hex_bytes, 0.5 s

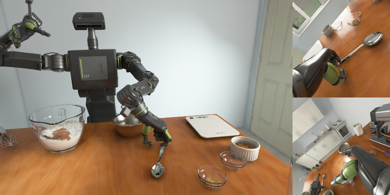R -455 -41 782, 78 40 -48, -57 13 -81, 96, tips 15 -12 123, 21 106 124, 4 106 125, -13 107 122, -28 104 102. L 30 374 617, 1 100 0, -98 1 18, 15, tips 17 -26 106, 17 -68 108, 6 -44 74, -10 -40 66, -22 -39 60. Camera 383, -1 28 96, 100 2 0

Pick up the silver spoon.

80080080080080080000080080080080080080080080080080080080080080080086B79A8137FE7F87E1D8B800800800800800800800800800800800800800800800
